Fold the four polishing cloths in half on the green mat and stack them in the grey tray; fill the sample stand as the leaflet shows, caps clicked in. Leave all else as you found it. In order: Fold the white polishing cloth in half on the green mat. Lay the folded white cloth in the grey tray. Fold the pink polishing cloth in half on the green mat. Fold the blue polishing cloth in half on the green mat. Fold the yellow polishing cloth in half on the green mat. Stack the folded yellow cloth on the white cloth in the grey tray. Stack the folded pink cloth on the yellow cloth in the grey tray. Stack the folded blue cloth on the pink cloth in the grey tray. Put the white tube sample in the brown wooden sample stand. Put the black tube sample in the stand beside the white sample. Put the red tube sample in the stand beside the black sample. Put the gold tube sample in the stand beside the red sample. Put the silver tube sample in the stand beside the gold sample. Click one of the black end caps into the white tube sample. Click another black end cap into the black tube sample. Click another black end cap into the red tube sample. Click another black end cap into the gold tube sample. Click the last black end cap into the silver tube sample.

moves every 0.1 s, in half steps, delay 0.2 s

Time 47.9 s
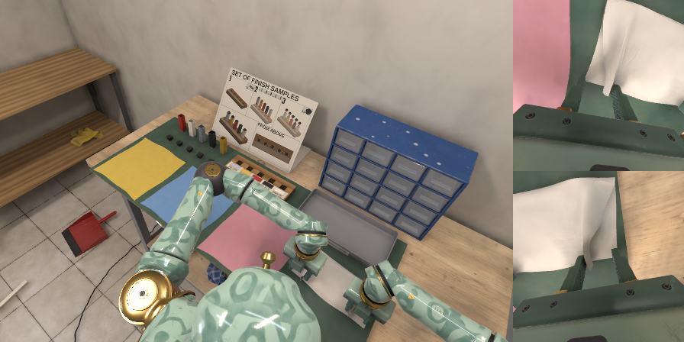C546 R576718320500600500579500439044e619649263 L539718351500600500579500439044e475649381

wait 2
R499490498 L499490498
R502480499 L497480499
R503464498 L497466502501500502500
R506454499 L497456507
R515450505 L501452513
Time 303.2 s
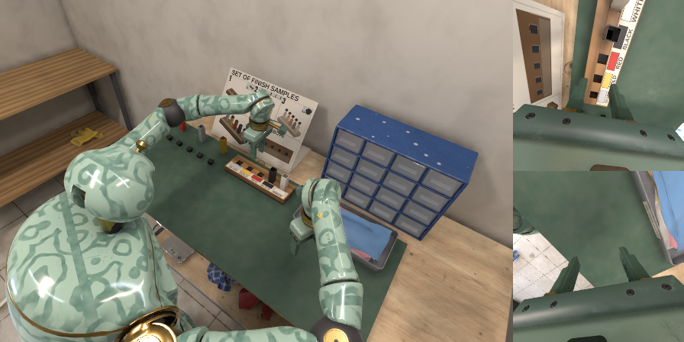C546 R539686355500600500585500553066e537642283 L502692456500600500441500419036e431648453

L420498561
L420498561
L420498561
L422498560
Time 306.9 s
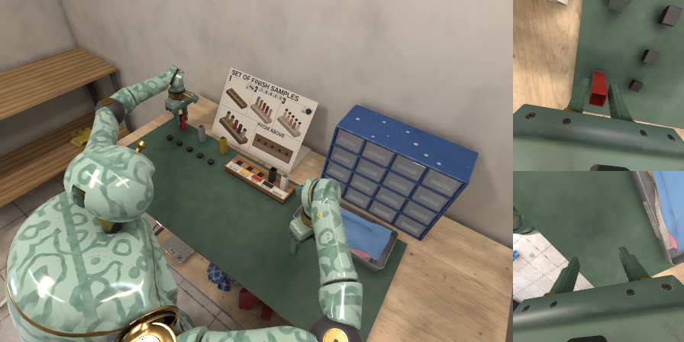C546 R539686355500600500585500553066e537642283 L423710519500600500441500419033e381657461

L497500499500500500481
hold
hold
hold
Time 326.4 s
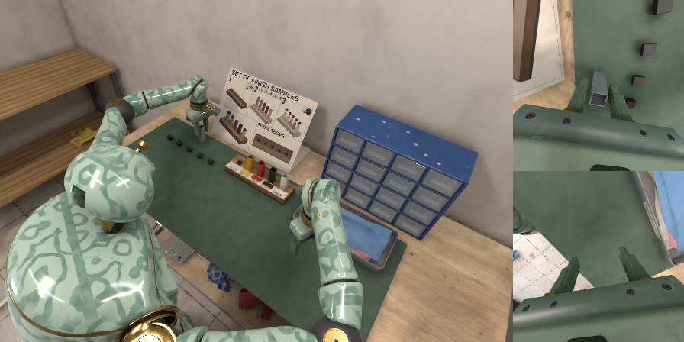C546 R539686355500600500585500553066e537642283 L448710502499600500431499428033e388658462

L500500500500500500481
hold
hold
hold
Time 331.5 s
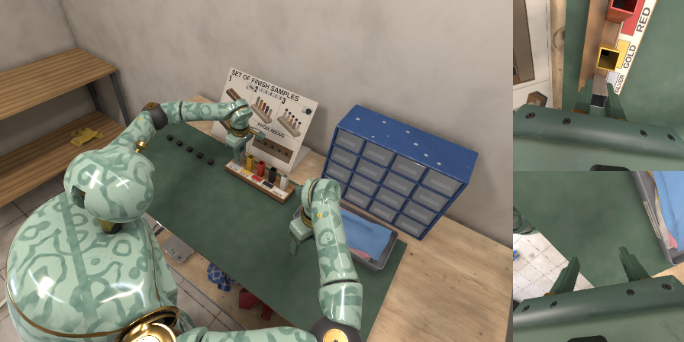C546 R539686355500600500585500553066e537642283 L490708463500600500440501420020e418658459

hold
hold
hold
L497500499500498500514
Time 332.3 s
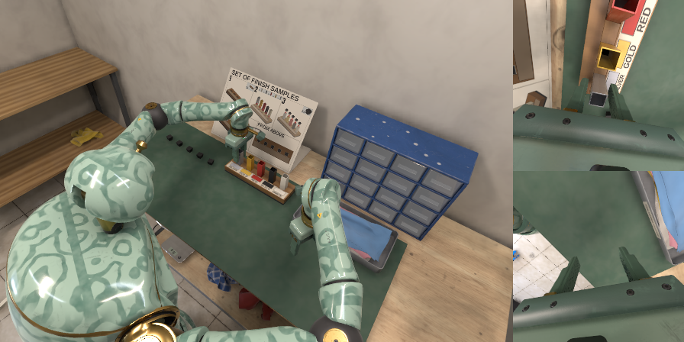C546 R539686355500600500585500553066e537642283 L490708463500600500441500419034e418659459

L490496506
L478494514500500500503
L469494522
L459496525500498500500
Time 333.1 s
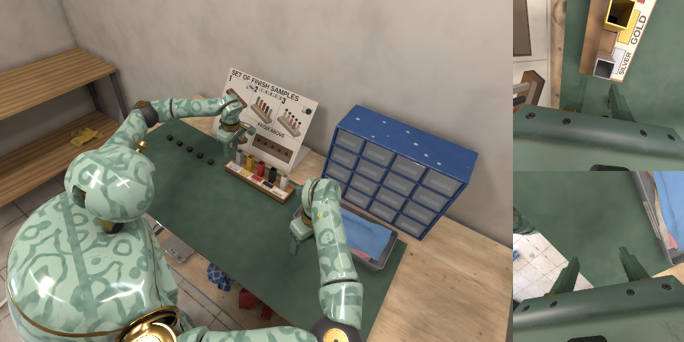C546 R539686355500600500585500553066e537642283 L478707469500600500445500416037e407658462

L442510498500482500500
L449516496500484500497
L455522495500486500497
L462524495498488501500
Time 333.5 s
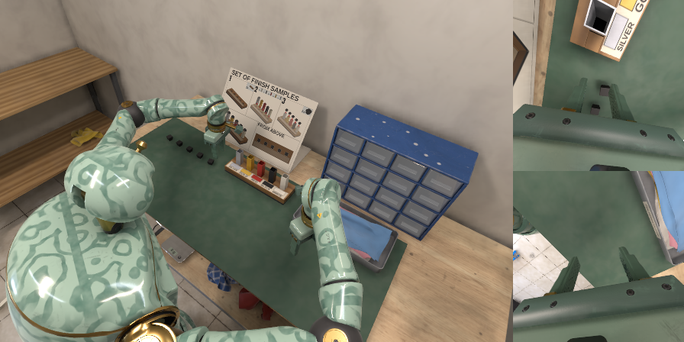C546 R539686355500600500585500553066e537642283 L466710469501600500456501410034e395660463

L474520495498490501500
L483512496500494500500
hold
hold
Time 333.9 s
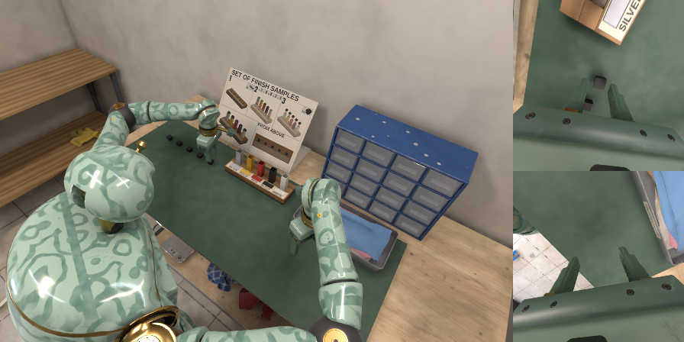C546 R539686355500600500585500553066e537642283 L460714468501600500462500407034e389662462

L500500500
hold
hold
L499502498
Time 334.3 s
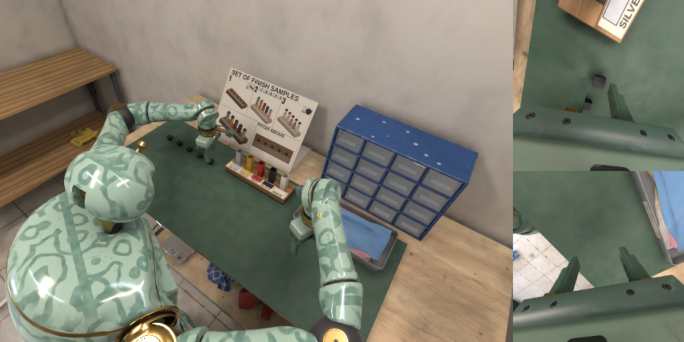C546 R539686355500600500585500553066e537642283 L460714468501600500462500407034e388662462

L499506498
L500510496
L500514496498498501496
L499516498
L500516500
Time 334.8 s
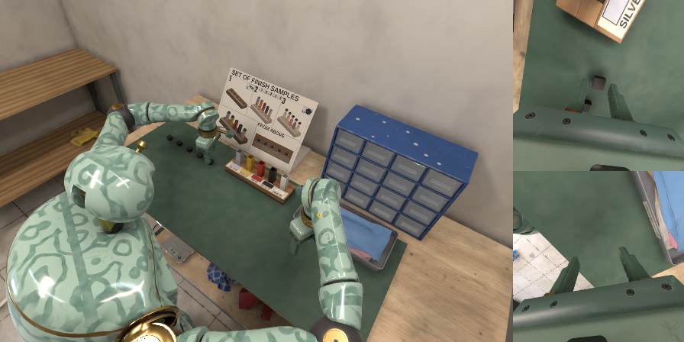C546 R539686355500600500585500553066e537642283 L460716468500600500463500407034e389663462

L499512498
L499508498
hold
hold
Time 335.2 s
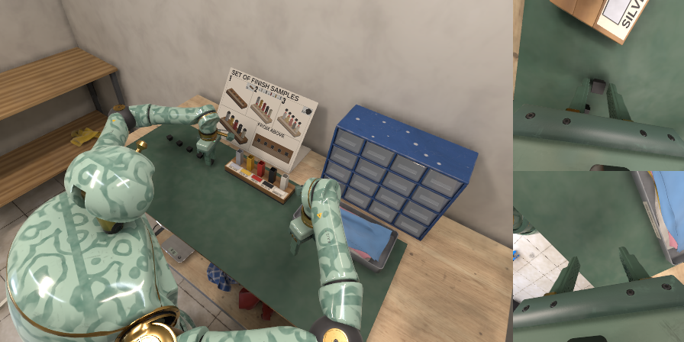C546 R539686355500600500585500553066e537642283 L460719468500600499463499407030e389664462

L500498500500500500492
hold
hold
L499500498500500500489
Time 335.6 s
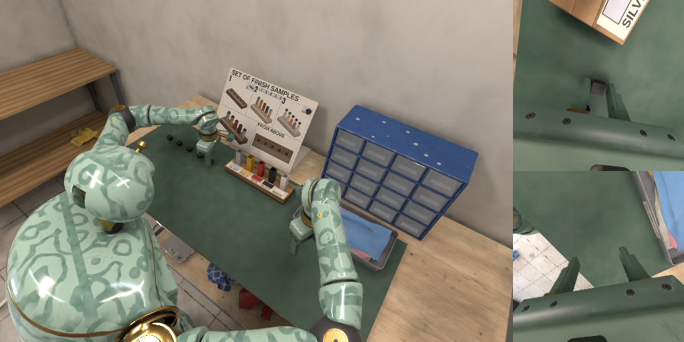C546 R539686355500600500585500553066e537642283 L460719468500600499463499407022e389664462

hold
hold
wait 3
L497488499
L497472499
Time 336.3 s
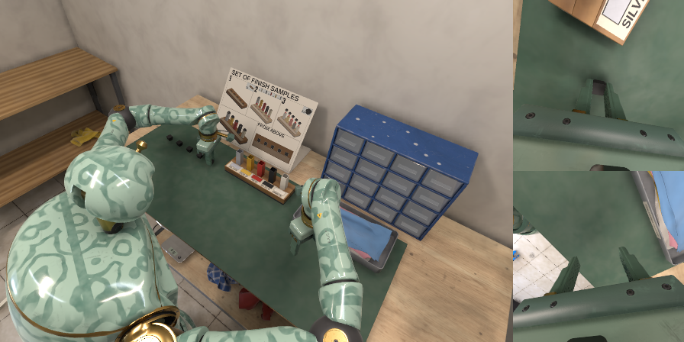C546 R539686355500600500585500553066e537642283 L460719468500600499463499407020e389664462

L500450500502502499500
L503434498501504502500
L515422493501508502500
L526418489500510500500
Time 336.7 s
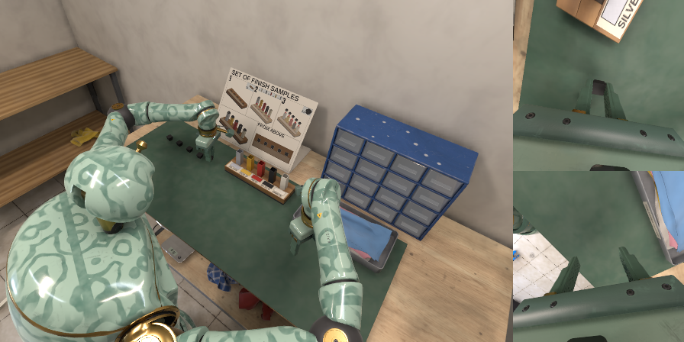C546 R539686355500600500585500553066e537642283 L460710468500600500462500407020e389661462

L536428485500512500500
L541442482500512500500
L551454480500510500500
L563462476500508500500
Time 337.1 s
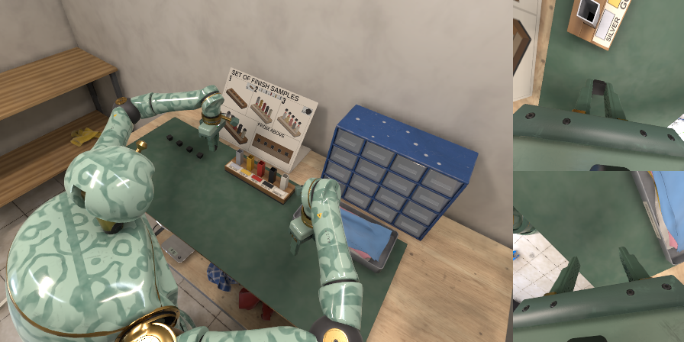C546 R539686355500600500585500553066e537642283 L467696465500600500455500411020e397655462

L571468471502508499500
L578474466502508499500
L580478463500508500500
L582482462500508500500
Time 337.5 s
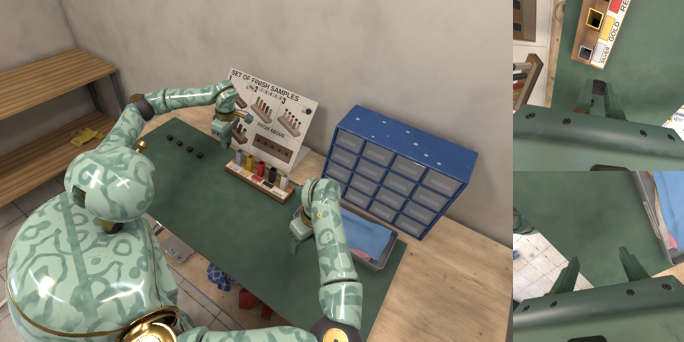C546 R539686355500600500585500553066e537642283 L482689459499600500450500414020e412650460

L580488463501508497500
L578494462501506497500
L576498460499504498500
L576500460500504500500
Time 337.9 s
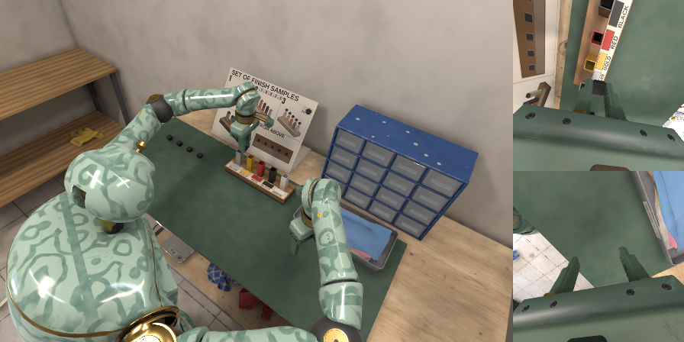C546 R539686355500600500585500553066e537642283 L500686451500600500445500417020e429648454

L576502460502504499500
L575502458502504499500
L574502457
L573502458501504497500
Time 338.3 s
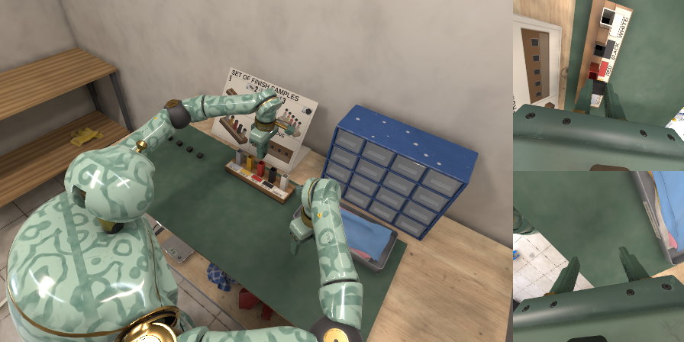C546 R539686355500600500585500553066e537642283 L515687443499600500443500418020e445646444

L565502460
L552504463
L537510473500502500500
L525516483
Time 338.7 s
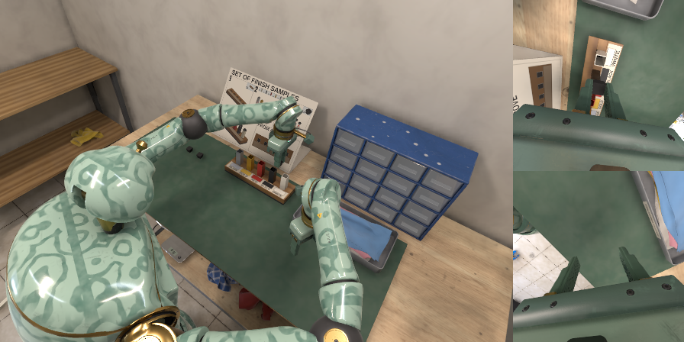C546 R539686355500600500585500553066e537642283 L528687435500600500441500419020e457646431

L511512491
hold
hold
hold
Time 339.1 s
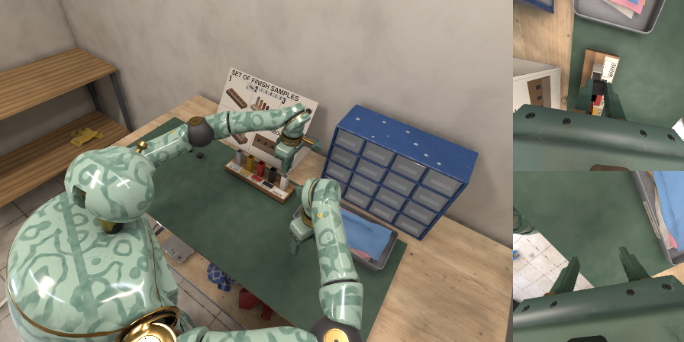C546 R539686355500600500584500553066e537642283 L532690433500600500441500420020e461647427

hold
L500500500
L501502502
L503506501
L503510501499498498500
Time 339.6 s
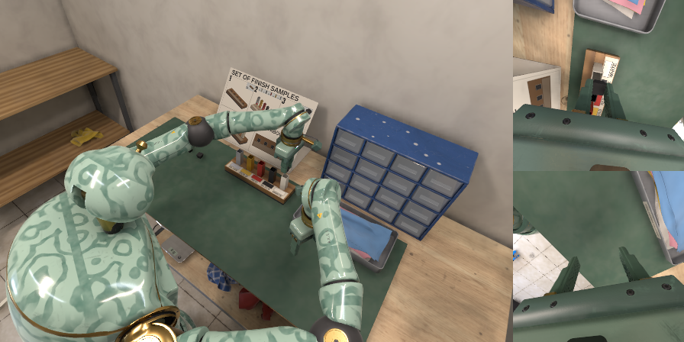C546 R539686355500600500585500553066e537642283 L532690433500600500441500420020e461647427

L503510501
L501510502
L500510500
L500510500
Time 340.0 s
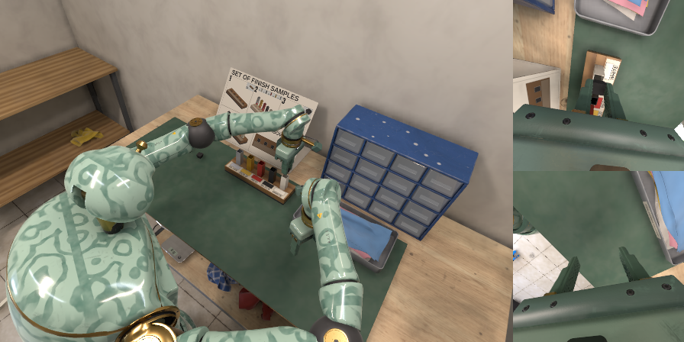C546 R539686355500600500585500553066e537642283 L532692433500600500441500419020e461648426

L500510500
L499508498
L497506499
hold
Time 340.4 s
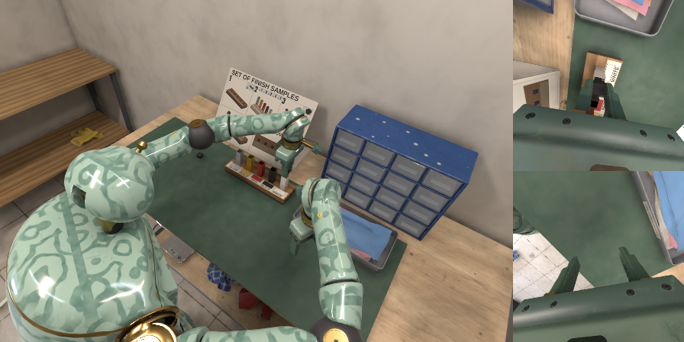C546 R539686355500600500585500553066e537642283 L533694433500600500441500419020e461650427

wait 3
L499500498
L499502498
L499502498
L499502498
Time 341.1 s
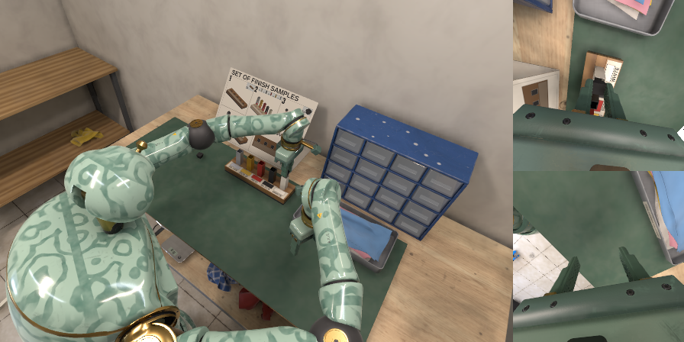C546 R539686355500600500585500553066e537642283 L532695433500600500441500419020e461650427

L499502498
L499504498
hold
L498502501
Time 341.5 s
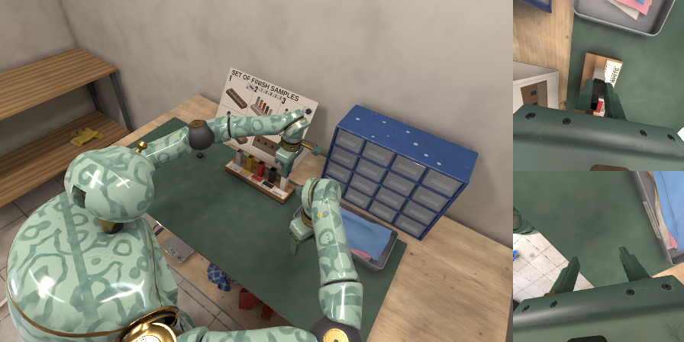C546 R539686355500600500585500553066e537642283 L532696433500600500441500419020e461651428

L498502501
hold
L499502498
L499502498
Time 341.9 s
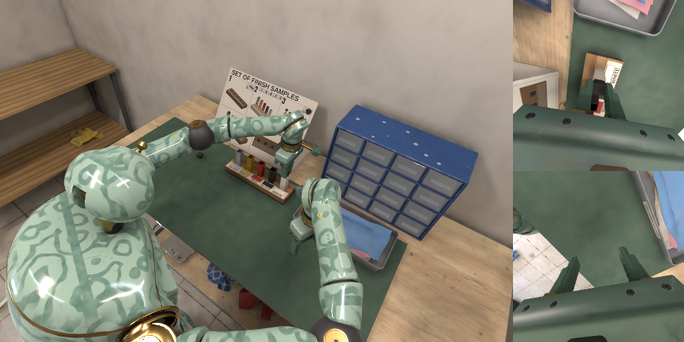C546 R539686355500600500585500553066e537642283 L532697433500600500441500419020e461651428

L499504498
hold
L499502498
L499502498
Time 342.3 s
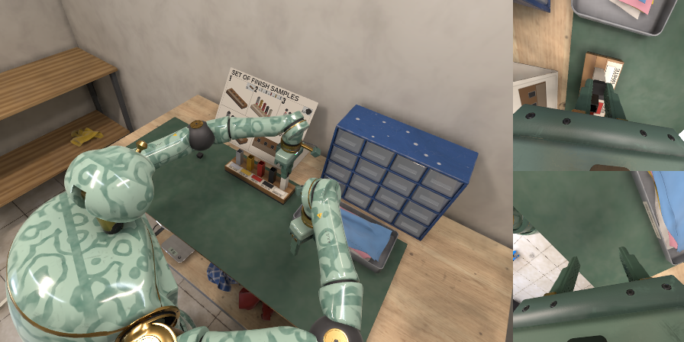C546 R539686355500600500585500553066e537642283 L532697433500600500441500419020e461652428

hold
L498502501
L498502501
L498504501
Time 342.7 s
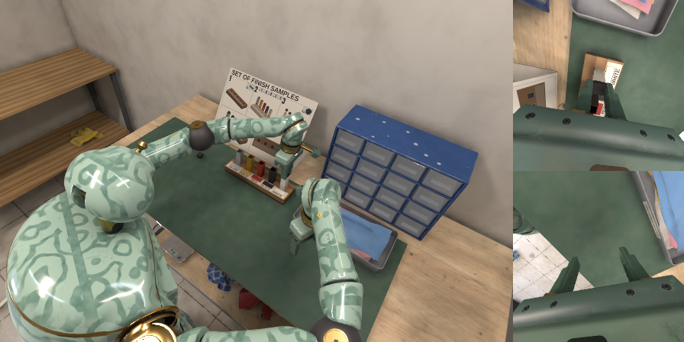C546 R539686355500600500585500553066e537642283 L532698433500600500441500419020e461652428

L500506500
L500500500
hold
hold
hold
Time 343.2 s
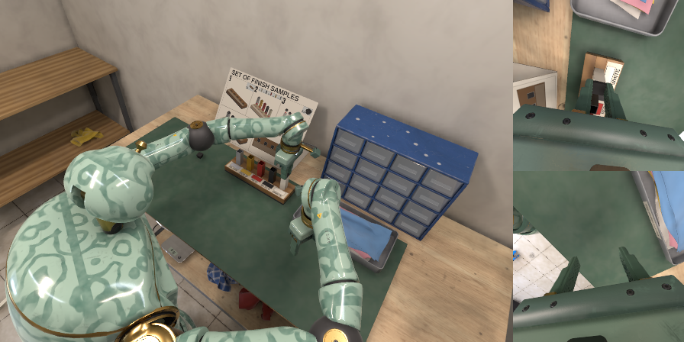C546 R539686355500600500585500553066e537642283 L532698433500600500441500419020e461652428

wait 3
L497506499
L497510499
L500516500
L501518502
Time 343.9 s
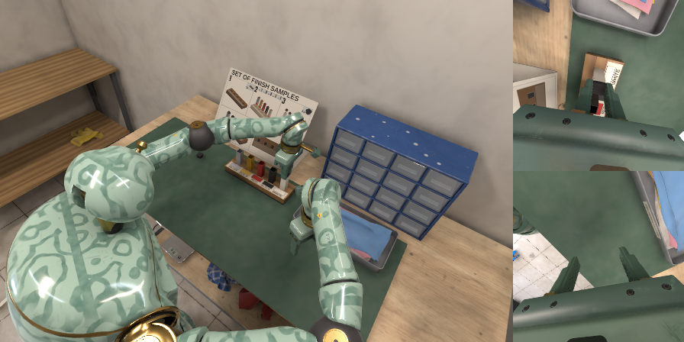C546 R539686355500600500585500553066e537642283 L532698433501600500441500419020e461652428

L500520500
L498522501
hold
hold
